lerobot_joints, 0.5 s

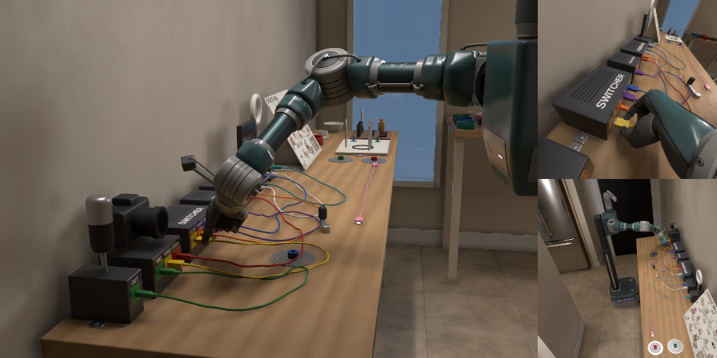R joints 92 27 -125 86 -125 88 -7, 632 -217 53, 47 -10 -87, -8 -99 7, 3, tips 13 35 123, 15 61 125, 6 45 62, -10 43 55, -23 42 51. Torso joints 742. Base. Camera 320 931 454, 15 -96 -23, -99 -15 -2
{"j1.pos": 92.4, "j2.pos": 26.9, "j3.pos": -124.7, "j4.pos": 85.8, "j5.pos": -125.2, "j6.pos": 88.0, "j7.pos": -6.5, "grip.pos": 3, "thumb_x.pos": 13.4, "thumb_y.pos": 35.5, "thumb_z.pos": 123.1, "index_x.pos": 15.4, "index_y.pos": 61.4, "index_z.pos": 124.8, "middle_x.pos": 6.4, "middle_y.pos": 45.2, "middle_z.pos": 62.3, "ring_x.pos": -10.4, "ring_y.pos": 43.4, "ring_z.pos": 55.5, "little_x.pos": -22.6, "little_y.pos": 42.2, "little_z.pos": 50.8, "t1.pos": 742.2, "forward.pos": 0.0, "left.pos": 0.0, "turn_left.pos": 0.0}

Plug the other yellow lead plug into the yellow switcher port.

{"j1.pos": 92.0, "j2.pos": 26.1, "j3.pos": -124.5, "j4.pos": 84.3, "j5.pos": -125.5, "j6.pos": 87.3, "j7.pos": -7.0, "grip.pos": 0, "thumb_x.pos": 22.4, "thumb_y.pos": 67.2, "thumb_z.pos": 107.3, "index_x.pos": 23.0, "index_y.pos": 27.0, "index_z.pos": 106.8, "middle_x.pos": 6.4, "middle_y.pos": 45.3, "middle_z.pos": 62.3, "ring_x.pos": -10.5, "ring_y.pos": 43.6, "ring_z.pos": 55.2, "little_x.pos": -22.2, "little_y.pos": 42.2, "little_z.pos": 51.1, "t1.pos": 742.1, "forward.pos": 0.0, "left.pos": 0.0, "turn_left.pos": 0.0}
